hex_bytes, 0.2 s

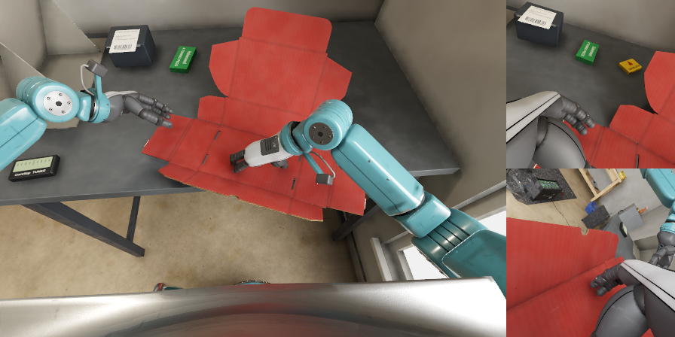R 17 504 300, -3 97 25, -100 -2 -5, 96, tips 14 -12 122, 21 105 124, 4 104 126. L -209 440 401, 82 58 -2, 29 -43 -86, 66, tips 15 -6 124, 21 -87 126, 4 -87 125. Base. Camera 1368, 0 86 51, 100 0 0

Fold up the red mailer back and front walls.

7EF8107A36FD7FE8011948008008007FA7C380D8008008008D56D989F8FD7E76A04558008108008007EA8008007F1800800800800
